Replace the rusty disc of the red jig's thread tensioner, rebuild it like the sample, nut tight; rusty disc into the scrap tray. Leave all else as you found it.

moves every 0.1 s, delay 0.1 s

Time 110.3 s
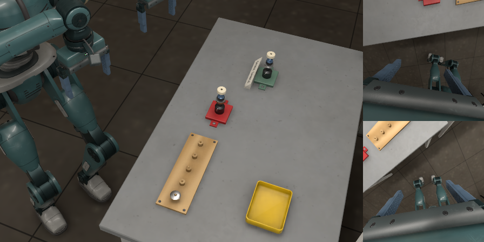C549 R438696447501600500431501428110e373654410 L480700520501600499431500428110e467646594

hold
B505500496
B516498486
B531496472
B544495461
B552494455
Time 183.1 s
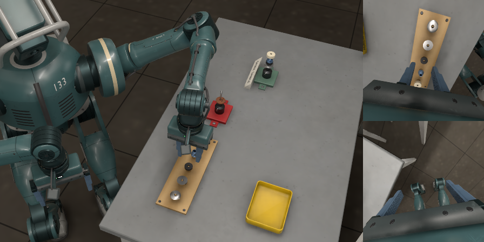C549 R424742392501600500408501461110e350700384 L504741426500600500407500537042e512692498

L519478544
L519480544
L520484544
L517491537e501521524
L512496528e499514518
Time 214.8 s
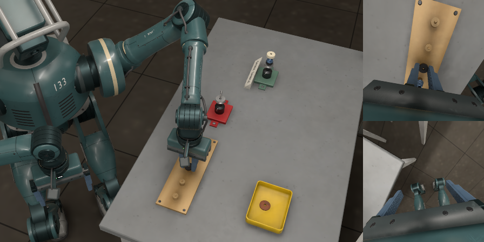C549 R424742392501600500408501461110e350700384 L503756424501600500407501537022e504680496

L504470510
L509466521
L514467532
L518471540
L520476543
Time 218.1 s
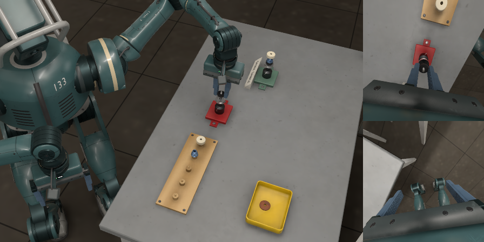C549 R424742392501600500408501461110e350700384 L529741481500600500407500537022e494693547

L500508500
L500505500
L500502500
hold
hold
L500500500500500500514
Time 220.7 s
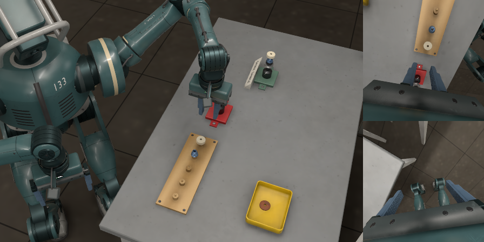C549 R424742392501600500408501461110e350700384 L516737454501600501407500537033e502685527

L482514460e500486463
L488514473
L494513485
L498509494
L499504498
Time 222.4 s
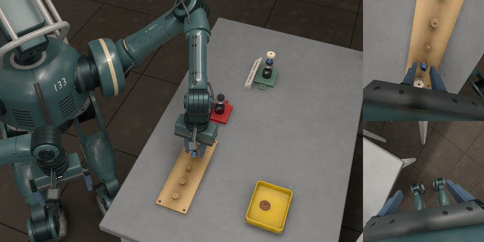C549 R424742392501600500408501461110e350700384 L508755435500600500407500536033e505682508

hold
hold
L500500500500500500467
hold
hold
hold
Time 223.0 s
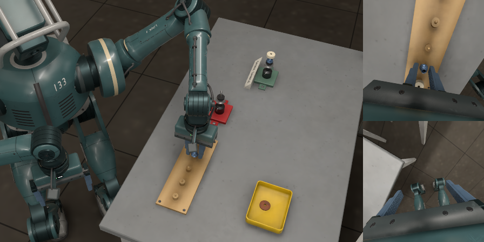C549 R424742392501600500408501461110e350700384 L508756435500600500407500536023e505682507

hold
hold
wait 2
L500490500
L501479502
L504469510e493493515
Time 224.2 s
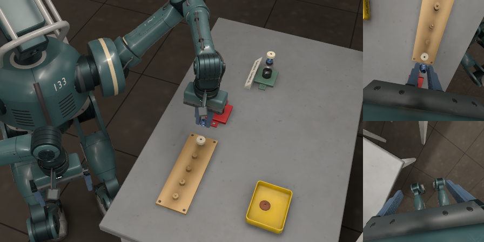C549 R424742392501600500408501461110e350700384 L515735450499600499407500536021e502683522

L522485547501500499500e491514534
L522492548e491516533
L521499545e490515529
L518504539e485505523
L513509527e484495515
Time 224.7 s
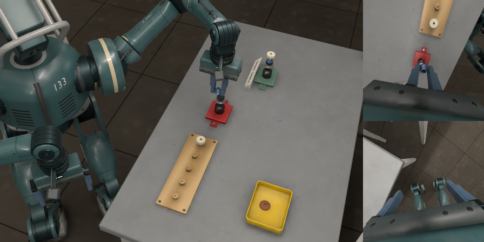C549 R424742392501600500408501461110e350700384 L526730475500600499407500537021e498692541

L507511515e490495508
L503508506
hold
L500501500
hold
hold
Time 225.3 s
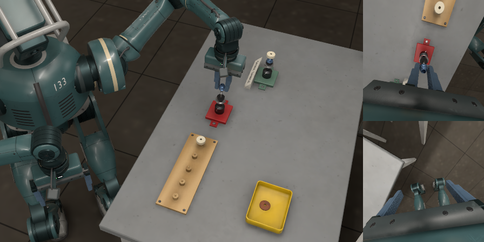C549 R424742392501600500408501461110e350700384 L529733481500600500407500536021e493691546

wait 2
L499502499
L499504499500501500500
L499505499
L500505500
L500506500
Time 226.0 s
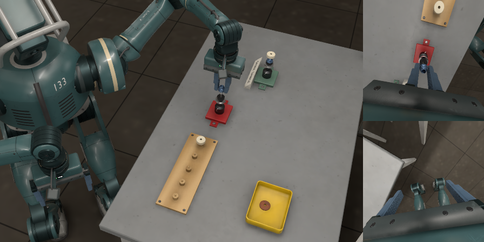C549 R424742392501600500408501461110e350700384 L528735481500600500407500537021e493692546

L500507500
L500508500
L500509500
L500510500
L500509500
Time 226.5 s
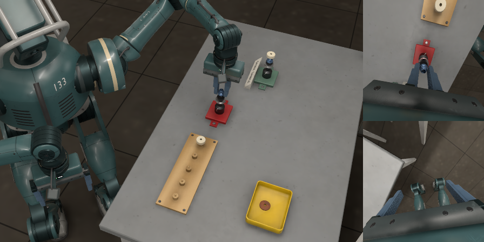C549 R424742392501600500408501461110e350700384 L529739481500600500407500537021e494693547

L500506500
L500503500
hold
hold
L500500500500500500513
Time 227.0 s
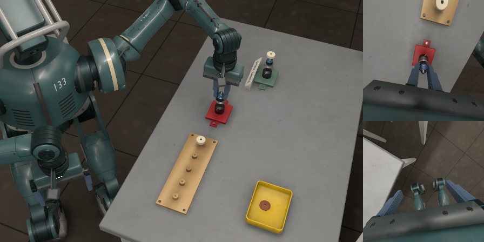C549 R424742392501600500408501461110e350700384 L529742481500600500407500537021e494694547

hold
hold
hold
hold
hold
L500491500
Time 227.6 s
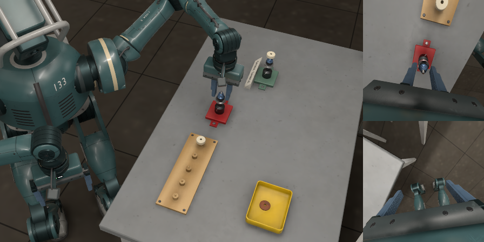C549 R424742392501600500408501461110e350700384 L528742481500600500407500537034e494694547

L500481499500499500507
L498480496500498500500
L496485492500494500500
L492492484500484500500e501487488
L488499474500474500500e501482482
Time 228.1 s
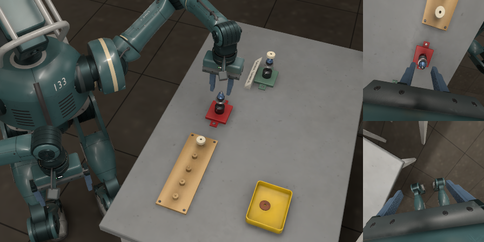C549 R424742392501600500408501461110e350700384 L527734478500600500404500530041e494692545

L483507464500468500500e503480475
L480513457500466500500e505479469
L478516455500466500500e504478465
L479517457499468500500e502478463
L484516465499472500500e502485469
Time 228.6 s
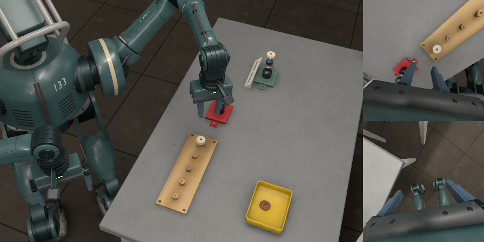C549 R424742392501600500408501461110e350700384 L517739457500600501405500469041e496680530

L489515476499477500500e507497479
L494512487499485500500e507503490
L497510494499493500500e504503496
L499506498
L500503500500499500500
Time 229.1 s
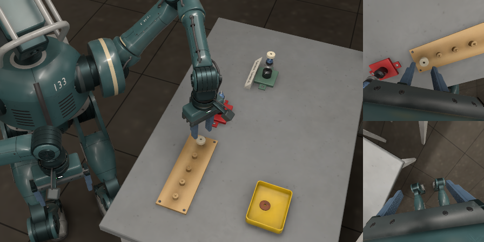C549 R424742392501600500408501461110e350700384 L512746447500600500418500442041e498677519

hold
hold
L500500500
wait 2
L500509499
L500517499
L500519499
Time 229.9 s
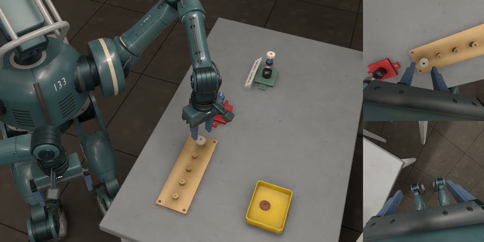C549 R424742392501600500408501461110e350700384 L512748447500600500419500442041e498677518

L500516500
L500510500
hold
hold
L500500500500501500460
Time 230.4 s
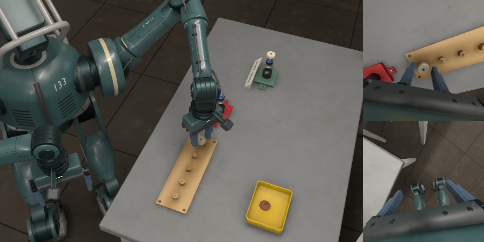C549 R424742392501600500408501461110e350700384 L512755447500600500419500442041e501679517

hold
hold
hold
hold
hold
L500490500
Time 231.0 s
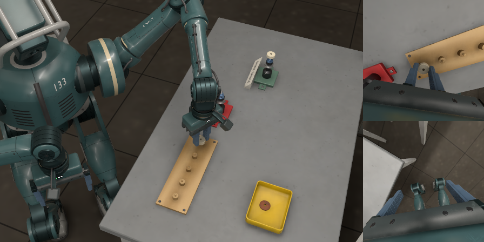C549 R424742392501600500408501461110e350700384 L512755447500600500418500442027e501679517

L501478501
L504467508
L508461517e487494519
L513461528e486497526
L517464536e487502530
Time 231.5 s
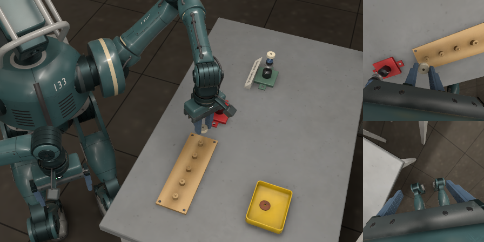C549 R424742392501600500408501461110e350700384 L514742450500600500418500442027e497677523

L520472542e488507530
L521480544e489509529
L521491544e490511527
L519502539e492511523
L514509527
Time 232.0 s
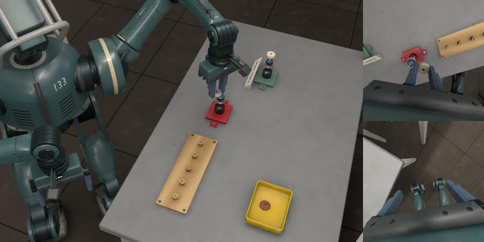C549 R424742392501600500408501461110e350700384 L525728473500600499418499442027e491682539

L507512514
L503509506
L501504502
hold
L500501499
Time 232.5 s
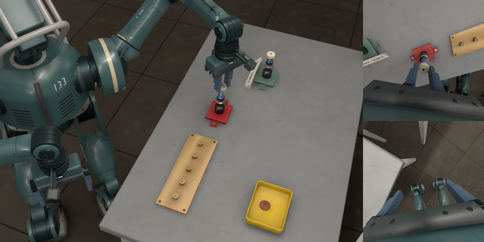C549 R424742392501600500408501461110e350700384 L529732481500600500418500442027e489685544

hold
hold
hold
L499501499
L499503499500499500500
L500504499
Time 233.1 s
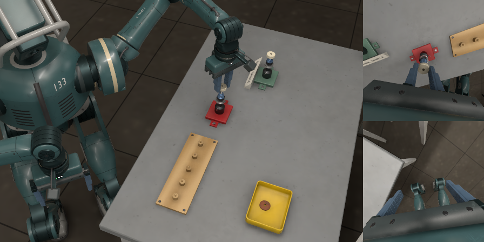C549 R424742392501600500408501461110e350700384 L529733481500600500418500442027e489685544

L500504500
L500505500
L500505500
L500503500
hold
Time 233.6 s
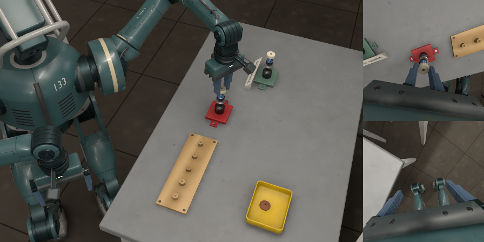C549 R424742392501600500408501461110e350700384 L529735481500600500419500442027e490685544

L499502499
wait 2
L499502499500522500500
L499502499500543500500
L498502500500550501500e510519505
L498502500500550501500
L498502500500551501500
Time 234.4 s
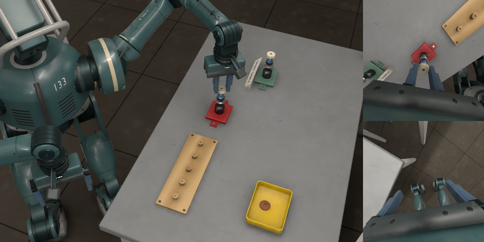C549 R424742392501600500408501461110e350700384 L529735481500600500401500488027e493691546

L498502500500551501500e508515502
L498502500500551501500e502505501
L498502500500551502500e501502500
L498501501501551502500e500500500
L499501501501550501500e499498500
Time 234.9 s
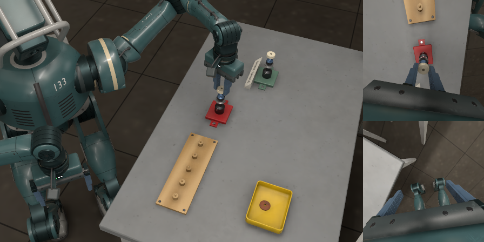C549 R424742392501600500408501461110e350700384 L528735481501600499433501574027e496697547

L499500501501550501500e500499500
L499499501501551501500e498496499
L499498501501550501500e501501499
L500498501501550501500
L500497501501550501500
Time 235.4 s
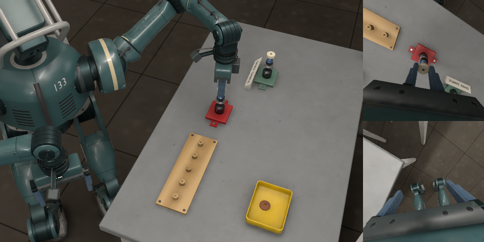C549 R424742392501600500408501461110e350700384 L528735481501600499522501597027e496697547

L500497501500547500500e508513499
L500496501500529500500
hold
L500496501500501500500
hold
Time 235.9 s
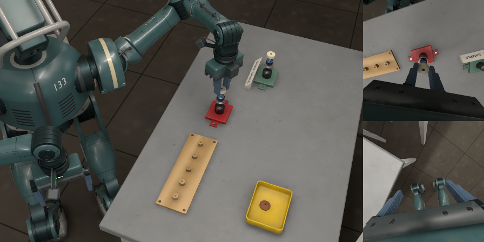C549 R424742392501600500408501461110e350700384 L528735481500600500576500564027e499703546

L500496501500500500510
L500496501500499500506
L500498500500499500500
hold
L500501500500496500500
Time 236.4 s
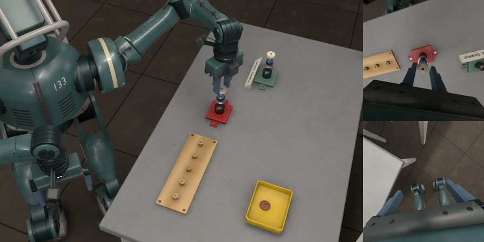C549 R424742392501600500408501461110e350700384 L528734482500600500576500565033e499702546

L499501500500477500500
L500501500500457500500e486475500
L500501500500449499500e481467499
L500500499500447499500
L500501500500447500500e488478496
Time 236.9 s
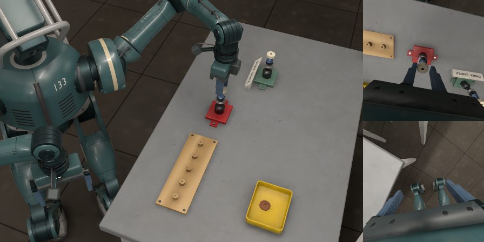C549 R424742392501600500408501461110e350700384 L528735481500600500532500595033e494694546

L500502500500447500500
L500501500500447499500
L500500500500447499500
L500500500500447499500e494491497
L500500500500447500500e500499499
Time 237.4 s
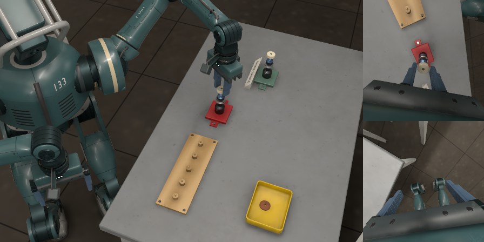C549 R424742392501600500408501461110e350700384 L528735481500600500436500577033e488683544

L500501500500448500500e502503501
L500500500500446499500e502504501
L500500500500446499500e499499499
L500500500500447500500e499498499
L500500500500447500500e501500500
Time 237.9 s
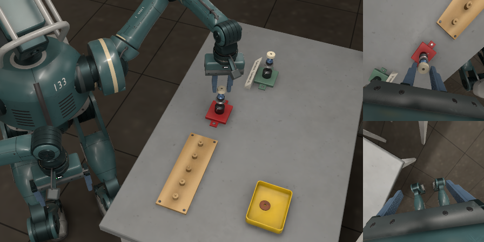C549 R424742392501600500408501461110e350700384 L529735481501600500401501485033e488683544

L500500500500447500500e501500500
L500500500500447499500e500500500
L500500500500447499500e501502500
L500500500500447500500e502503501
L500500500500447500500e499498499
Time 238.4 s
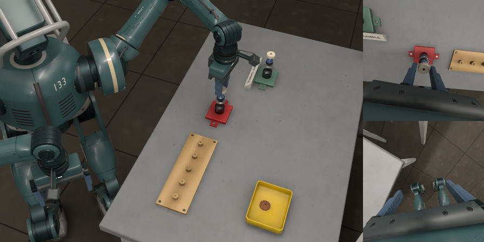C549 R424742392501600500408501461110e350700384 L528735481500600500461500408033e488683544

L500500500500447499500e498498499
L500500500500447499500e500501500
L500500500500447500500e501500500
L500500500500446500500e500499500
L500500500500447499500e501502501
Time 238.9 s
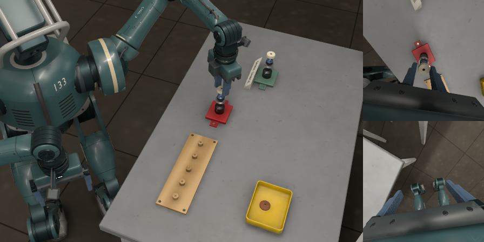C549 R424742392501600500408501461110e350700384 L529735481500600500558500418033e488683544

L500500500500447499500e499499499
L500500500500446500500e498497498
L500500500500450500500
L500500500500470500500
L500499500500489499500
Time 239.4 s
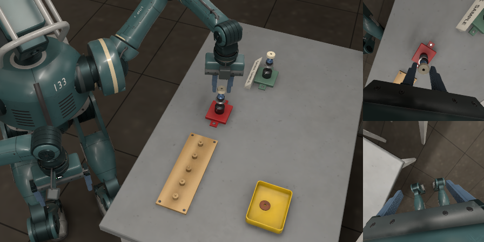C549 R424742392501600500408501461110e350700384 L529735481500600500600500504033e487681543

hold
L500500500500501500467
hold
hold
L500500500500500500500
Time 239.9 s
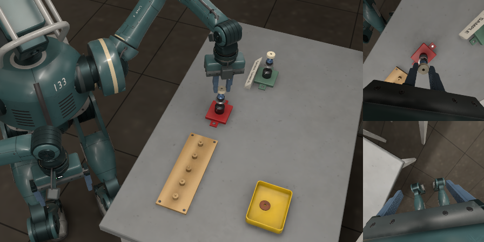C549 R424742392501600500408501461110e350700384 L529735481500600500599500513028e486680542

L500500500500504500500
L500500500500523500500
L500500500500544500500
L500500500500553501500
L499500499500554501500
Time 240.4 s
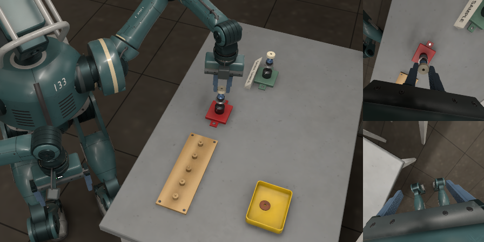C549 R424742392501600500408501461110e350700384 L529735481501600500598499479027e488684544

L499500499500554501500
L499500499500555501500
L499500500500554501500
L499500500500554502500e506509500
L499500500501554501500e502502499
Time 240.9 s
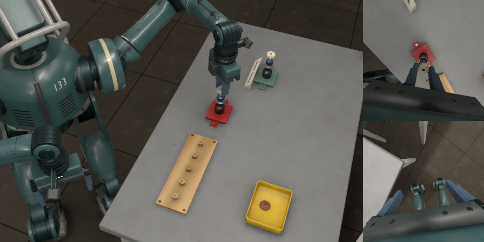C549 R424742392501600500408501461110e350700384 L529735481501600499531499405027e495696547

L499500500501555501500e501499499
L499500500501555501500e500498499
L499500500501554501500e501500499
L499500500501555501500e499498499
L499500501501555501500e500499500
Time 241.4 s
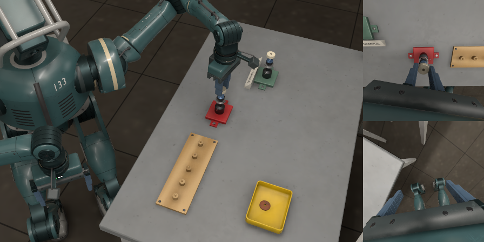C549 R424742392501600500408501461110e350700384 L529735481500600499434500425027e496697547

L499500501500554501500e500500500
L499500501500554501500e499498500
L499500501500555501500e500501500
L500500501500555501500e500499499
L500500501501555501500e502503500
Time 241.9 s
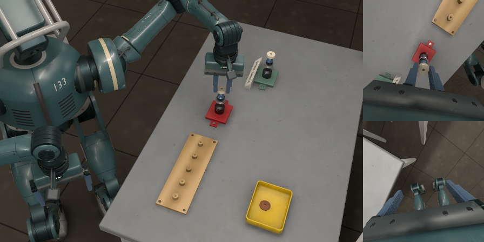C549 R424742392501600500408501461110e350700384 L529735481501600499402501520027e496696547

L500500501501554501500e501501500
L500500501501554501500e501501499
L500500501501554501500e501500499
L500500501501554501500e500498499
L500500500500555501500e501500499
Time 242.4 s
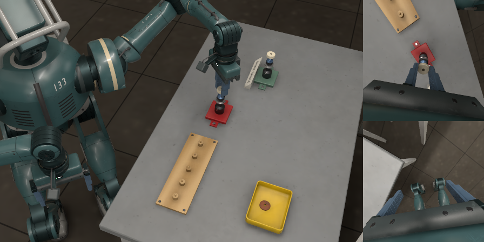C549 R424742392501600500408501461110e350700384 L528735481500600499468501595027e496697547

L500500500500555501500e499498499
L500500500500555500500e502502499
L500500500500554500500
L500500500500550500500
L500500499500532500500
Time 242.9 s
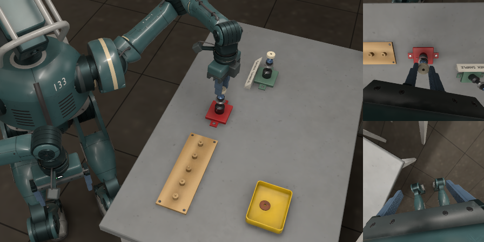C549 R424742392501600500408501461110e350700384 L528735481500600500566500576027e497699547

hold
L500500499500502500500
hold
hold
L500500499500499500510
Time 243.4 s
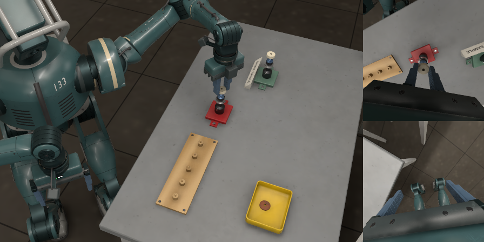C549 R424742392501600500408501461110e350700384 L528736481500600500584500554027e499702547

L500500499500499500506
hold
hold
L500500500500496500500
L500500500500478500500e495491500
